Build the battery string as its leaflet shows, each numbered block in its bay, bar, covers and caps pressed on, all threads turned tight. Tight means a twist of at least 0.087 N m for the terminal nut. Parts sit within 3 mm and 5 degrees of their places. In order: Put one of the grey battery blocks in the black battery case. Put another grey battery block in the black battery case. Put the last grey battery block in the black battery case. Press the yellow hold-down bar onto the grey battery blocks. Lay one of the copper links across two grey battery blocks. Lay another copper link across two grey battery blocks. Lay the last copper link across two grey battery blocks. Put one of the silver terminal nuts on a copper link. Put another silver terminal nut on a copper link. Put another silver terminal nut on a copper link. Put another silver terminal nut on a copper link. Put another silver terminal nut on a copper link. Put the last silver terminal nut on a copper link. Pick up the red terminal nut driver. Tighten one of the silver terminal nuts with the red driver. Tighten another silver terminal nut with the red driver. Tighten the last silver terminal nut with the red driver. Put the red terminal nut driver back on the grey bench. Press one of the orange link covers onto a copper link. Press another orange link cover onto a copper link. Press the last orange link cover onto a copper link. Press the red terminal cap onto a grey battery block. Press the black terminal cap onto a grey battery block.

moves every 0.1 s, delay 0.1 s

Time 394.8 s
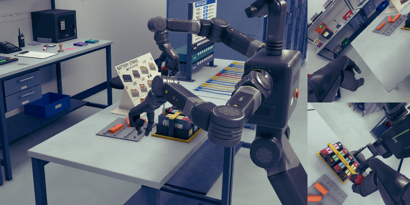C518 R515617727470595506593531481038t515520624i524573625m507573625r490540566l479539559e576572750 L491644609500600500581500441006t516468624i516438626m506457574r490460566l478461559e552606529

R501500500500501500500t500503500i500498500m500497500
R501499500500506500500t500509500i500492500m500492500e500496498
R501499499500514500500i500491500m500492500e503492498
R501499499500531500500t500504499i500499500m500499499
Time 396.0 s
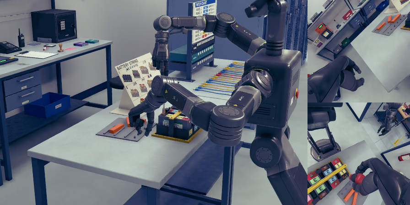C518 R514617726507595530482531407028t516525624i523568625m506570625r490540560l479540555e584567757 L491644609500600500581500441006t516468624i516438626m506457574r490460566l478461559e552606529

R498499502500557500500r500501497l500501498e518478501
R498499503500557500500
R498499503500557500500e514471489
R499499503500557500500i500495499r499501499l500501499
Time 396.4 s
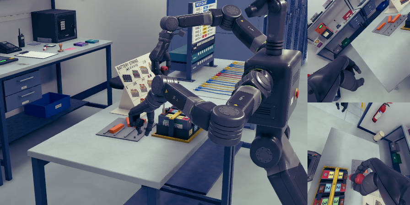C518 R513617726527595516419531450029t515525624i523568625m506570625r490541557l479541552e591559757 L491644609500600500581500441006t516468624i516438626m506457574r490460566l478461559e552606529

R500499504500557500500t500509498i500498499m500494498e508468476
R501499505500557500500r500501499l500501499e504477479
R502499505500558500500r500501499e499491489
R503499504500558500500t500510498i499497500e493504499
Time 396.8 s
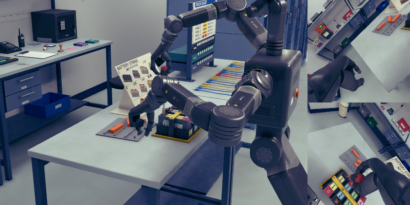C518 R513617726530595491409531526029t515525624i524568625m507570625r490542556l478542551e595547749 L491644609500600500581500441006t516468624i516438626m506457574r490460566l478461559e552606529

R503499504500557500500t500511498m500493498e489509500
R503499504500558499500t500512497i499495499m499492498e487506493
R503499503500558499500t501514497r500501500e485504488
R504499501500557499500
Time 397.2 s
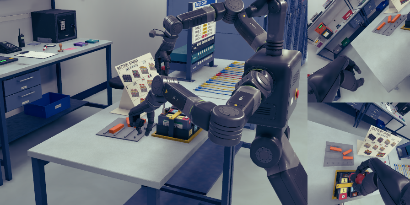C518 R513617727514595472458531585029t515525624i523568625m506570625r490543556l478542551e592549749 L491644609500600500581500441006t516468624i516438626m506457574r490460566l478461559e552606529

R505499501499557500500e484505488
R505499501499557500500i500495499m500491497e483512495
R505500501499558500500t500511497i500496499m500492497e483512494
R505500500500558499500t500513497i500495499m500491497e485508489
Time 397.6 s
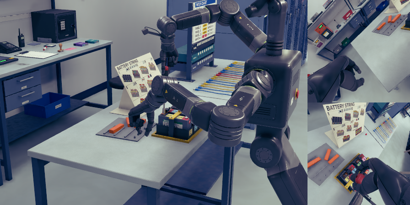C518 R514617727488595471534531588028t515526624i524568625m506570625r490543556l478542551e585552744 L491644609500600500581500441006t516468624i516438626m506457574r490460566l478461559e552606529

R505499499500553499500e488504488
R503499499500533500500e493502493
hold
R502499501499502500500
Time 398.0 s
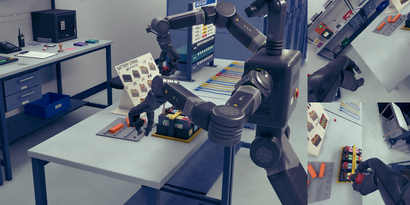C518 R514617727474595483579531553028t515526624i524568625m506570625r490543556l478542551e581554741 L491644609500600500581500441006t516468624i516438626m506457574r490460566l478461559e552606529

R502499501499500500500
R501499501500499500500t500510497i499497499m500494498
R500499501500494501500t500503500i500499500m500498500
R500499501500486501500t500499500i500501500m500501500
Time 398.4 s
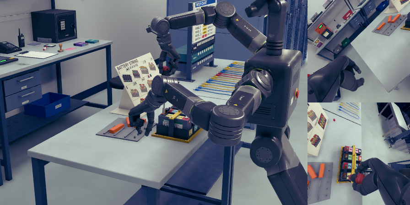C518 R514617727475595483579531553029t515525624i524568625m506570625r490543556l478542551e580554741 L491644609500600500581500441006t516468624i516438626m506457574r490460566l478461559e552606529

R500499502500469500500t500499500i500501500m500501500
R499499502500453500500t500499500i500502500m500502500e509498509
R498499502500445500500t500498500i500503500m500503500
R498499501500443501500t500497500e513500516
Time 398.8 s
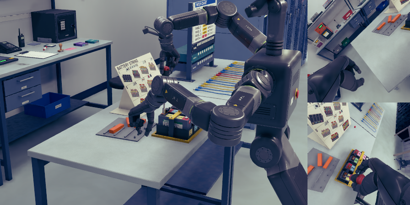C518 R514617727486595472542531585032t516523625i524570625m506572625r490543556l478542551e583553743 L491644609500600500581500441006t516468624i516438626m506457574r490460566l478461559e552606529

R498499500500444501500t500497500r500499501l500500501
R497499499500444500500m500499500r500499502e512505518
R498499499500443500500m500499500
R498499498500442500500i500501500r500499504l501498502
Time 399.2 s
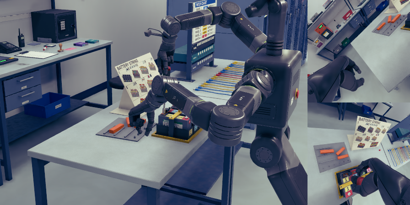C518 R513617727511595471466531589037t515520625i524572625m506573625r490542557l478542552e588555751 L491644609500600500581500441006t516468624i516438626m506457574r490460566l478461559e552606529

R499500498500443501500r500499505l500499502e509514519
R499499498500443501500l501498505
R501499497500443501500r500499505
R501499497500444500500r500499503l500500503e500520513
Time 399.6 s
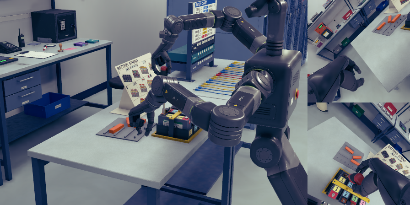C518 R513617726529595489411531534038t515520625i524573625m506573625r490541562l478540556e592561759 L491644609500600500581500441006t516468624i516438626m506457574r490460566l478461559e552606529

R502500497500444500500r500500502l500500502
R502499497500444501500r500500501l500500502
R503500498500443501500e492519503
R505499499500443500500
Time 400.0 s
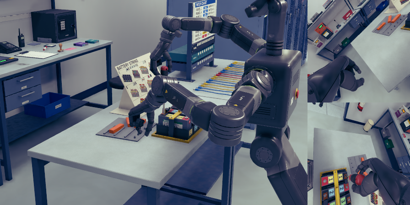C518 R513617726528595513414531458038t515520625i524573625m506573625r490541565l478539559e590570763 L491644609500600500581500441006t516468624i516438626m506457574r490460566l478461559e552606529

R505499499500443500500
R505500499500442500500e483514491
R505500501500443500500e483509488
R505499501500443500500e483507486
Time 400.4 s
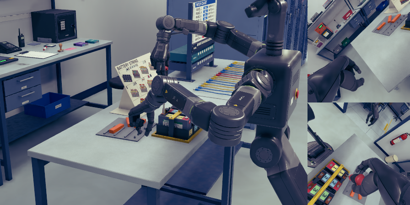C518 R514617726509595530473531409038t515520625i524573625m506573625r490540566l478539559e584577762 L491644609500600500581500441006t516468624i516438626m506457574r490460566l478461559e552606529

R505499502500442500500e483506485
R505499502500443500500e485504485
R504499503500442500500e487501485
R504500504501443501500e492489486
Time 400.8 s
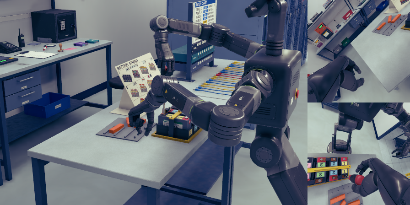C518 R514617726484595526549530418038t515520625i524573625m506573625r490540566l478539559e578579756 L491644609500600500581500441006t516468624i516438626m506457574r490460566l478461559e552606529

R503499504501442501500e497477485
R503498504501448500500e498480487
R502498502500467499500e498491492
R501500501500487500500
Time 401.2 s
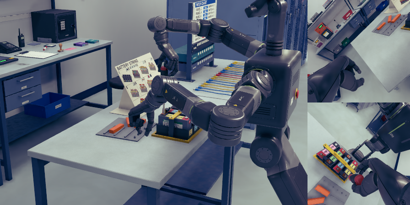C518 R515617727470595508592531476038t515520625i524573625m506573625r490540566l478539559e576573751 L491644609500600500581500441006t516468624i516438626m506457574r490460566l478461559e552606529

hold
R501500501500500500500
R502499501
hold
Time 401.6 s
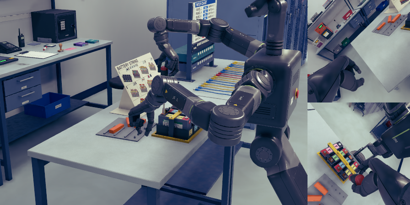C518 R514617727470595506593531481038t515520625i524573625m506573625r490540566l478539559e576573750 L491644609500600500581500441006t516468624i516438626m506457574r490460566l478461559e552606529

R502499500500501500500t500504500i500498500m501497500
R501499500500506500500t500509500i500493500m501492500e502495498
R501499500500514500500t500511500i500489500m500489500e502491497
R501498499500531500500t500504499i500499500m500499499
R501499498500547500500t501509497i499500499m499498498r500500498l501500498e506496505
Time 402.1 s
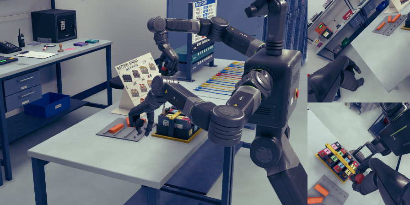C518 R514617727471595509591531472029t515524625i524568625m507568626r490540566l478539559e576571750 L491644609500600500581500441006t516468624i516438626m506457574r490460566l478461559e552606529

R500499498499555501500t501515495i499498498m500496497r500500497
R499499498500556501500i499495499m500494498l501500497
R498499498500557500500t501512497i499493499m500491497r500500497
R498499499499557500500r500500497l500500498e515493512
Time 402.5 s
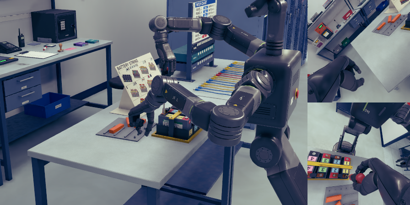C518 R514617726484595527548531418027t515527624i524569625m506570625r490540563l479539557e579570753 L491644609500600500581500441006t516468624i516438626m506457574r490460566l478461559e552606529

R498499500499557501500l500500498
R498498501500557501500r500500497l500501498e520484509
R498498502500557500500
R498499502500558500500r500501497l500501498e518477500
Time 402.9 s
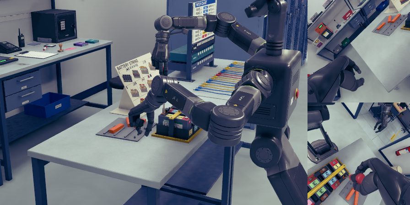C518 R514617726509595529473531409027t515527624i524568625m506569625r490540560l479540554e586566758 L491644609500600500581500441006t516468624i516438626m506457574r490460566l478461559e552606529

R498499503500557501500
R499499503501557500500e515471490
R500499504500557500500t502513497r499501499l500501498
R500499504500557500500e507468476
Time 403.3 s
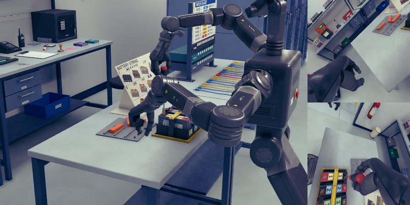C518 R513617726528595513414531459027t515527624i524568625m506569625r490541557l479541552e593556756 L491644609500600500581500441006t516468624i516438626m506457574r490460566l478461559e552606529

R501499504500557500500e503476478
R502499504500557499500r500501499e498491488
R502499504500557499500e493505498
R502499504500557500500e489510500
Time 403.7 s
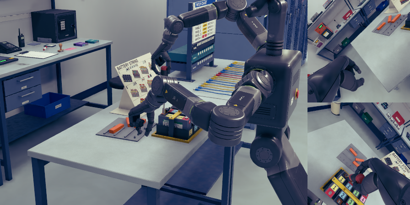C518 R513617726529595488412531536027t515526624i524568625m506569625r490542557l478542551e595547749 L491644609500600500581500441006t516468624i516438626m506457574r490460566l478461559e552606529

R503499504500557500500e487503492
R504499503500557499500e485502488
R504499501500557499500
R504499501499557500500e484506488
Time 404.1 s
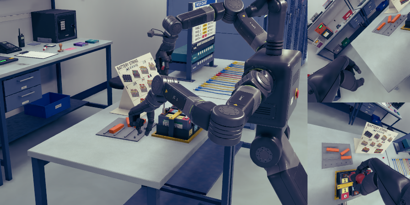C518 R513617727510595471467531589027t515527624i524568625m506569625r490542556l478542551e590549747 L491644609500600500581500441006t516468624i516438626m506457574r490460566l478461559e552606529

R505499501499558500500e483513495
R506499501499557499500e484513495
R505499500499556499500e486507489
R504499499500553500500
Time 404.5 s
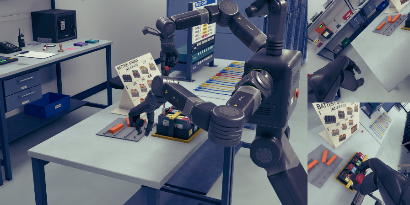C518 R514617727486595472543531585027t515527624i524568625m506569625r490542556l478542551e584553744 L491644609500600500581500441006t516468624i516438626m506457574r490460566l478461559e552606529

R503499499500534500500
R502499500499514500500
hold
hold
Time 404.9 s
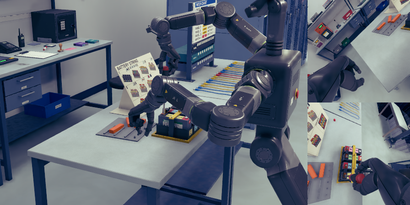C518 R514617727474595483579531552027t515527624i524568625m506569625r490542556l478542551e580554741 L491644609500600500581500441006t516468624i516438626m506457574r490460566l478461559e552606529

R501499501500494500500t502510498i499496499m500494499
R501499501500485500500t501503500i500499500m500498500
R500499501500469501500t500499500i500501500m500501500
R498499502500453501500t499499500i500501500m500502500e510497510
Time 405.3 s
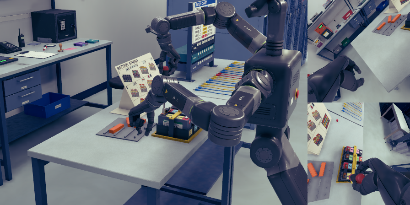C518 R514617727477595481574530560028t516526624i524568625m506569625r490542556l478542551e581554741 L491644609500600500581500441006t516468624i516438626m506457574r490460566l478461559e552606529

R498499502500445500500t499499500i500502500m500503500
R498499501500443500500t499498500i500503500m500503500e512500515
R497499500500442501500t500497500i500503500m500503500
R497499500500443501500
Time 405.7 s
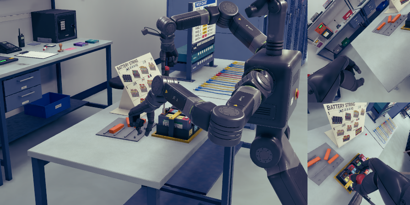C518 R513617727496595469514531594033t515524625i524571625m506572625r490542556l478542551e585554747 L491644609500600500581500441006t516468624i516438626m506457574r490460566l478461559e552606529

R498499499500443500500t500497500r500499502l500499501e512508520
R499499498500443500500r500497503l501497503
R499499497500443501500t500499500r500498506l501498505
R500500498500444501500e507517518
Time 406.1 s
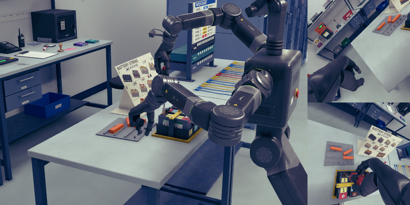C518 R513617727520595476440531574038t515520625i524573625m506574625r490541558l478540552e590558755 L491644609500600500581500441006t516468624i516438626m506457574r490460566l478461559e552606529

R500499498500443501500r500500503l500500502
R501499497500443500500r500500502l500500502
R502499497500443500500r500500502e497520509
R503500497500443500500r500500502l500500502
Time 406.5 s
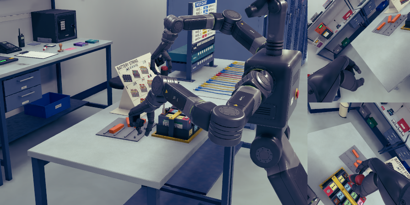C518 R513617726531595498405531506038t515520625i524573625m506574625r490540563l478539556e591566762 L491644609500600500581500441006t516468624i516438626m506457574r490460566l478461559e552606529

R503499498500443501500r500500502l500500502
R504499499500442501500r500500502e488518499
R505500499500443500500l501500502e486513494
R505500499500443500500e484512491
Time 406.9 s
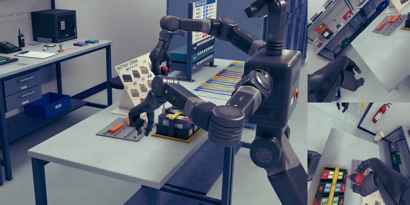C518 R513617726522595521432531434038t515520625i524573625m506574625r490540565l478539558e588574763 L491644609500600500581500441006t516468624i516438626m506457574r490460566l478461559e552606529

R505499500500442500500e481512488
R505499501500443500500e484509487
R505500502500443500500e483506485
R505499503500444500500e485504485
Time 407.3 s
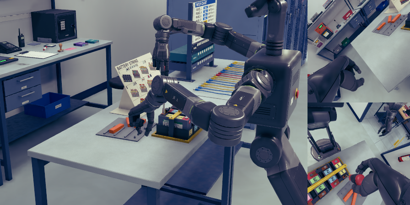C518 R514617726499595531503531405038t515520625i524573625m506574625r490540566l479539560e581579759 L491644609500600500581500441006t516468624i516438626m506457574r490460566l478461559e552606529

R504499503500442500500e488501485
R504499503501443501500e492487485
R503499504501443501500e497476485
R503499504501447500500e500472485
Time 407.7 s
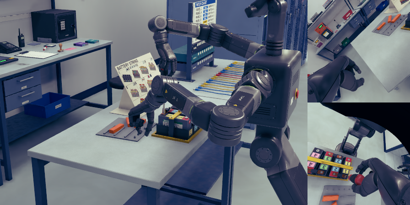C518 R514617726476595520572531438038t515520625i524573625m506574625r490540566l479539560e576578753 L491644609500600500581500441006t516468624i516438626m506457574r490460566l478461559e552606529

R502499503500466499500e500482489
hold
R501499501500498500500
hold
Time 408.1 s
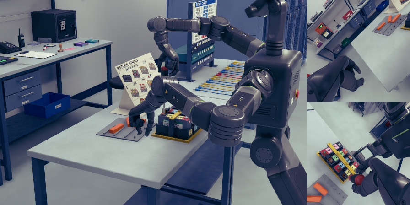C518 R515617727470595506593530481038t515520625i524573625m506574625r490540566l479539560e576570749 L491644609500600500581500441006t516468624i516438626m506457574r490460566l478461559e552606529

R501499501500501501500t500504500i500498500m500497500
R501499500500506500500t500509500i500492500m500491500
R502499499500514500500t500504500i500496500m500496500
R501499498500531500500t500505499m500498499r500500499l500500499
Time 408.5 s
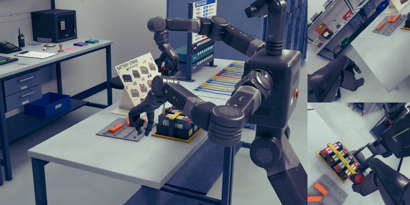C518 R514617727470595507593531478032t515523625i524570625m506571626r490540566l479539560e576570749 L491644609500600500581500441006t516468624i516438626m506457574r490460566l478461559e552606529

R500500498500547500500t501511497i499499499m500496498r500500497l500500497e506499506
R500500498499555500500t501514496i499496499m499494497
R500499498499557500500r500500497l501500497e512494511
R499499499500557500500t501513497i500494499m500490497r500500497l501501498
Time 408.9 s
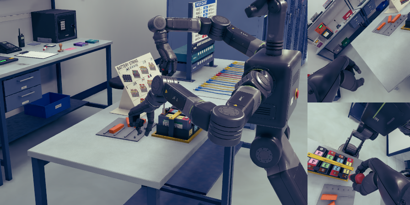C518 R514617726479595523564531430029t515526624i523568625m506571625r490540564l479539557e578570752 L491644609500600500581500441006t516468624i516438626m506457574r490460566l478461559e552606529

R498499499500557501500l501501498e516489511
R497499500500557501500r500500497l500500498
R498499501500558501500m499491498l500500498e519483508
R498499502500557500500r500501497l500500498
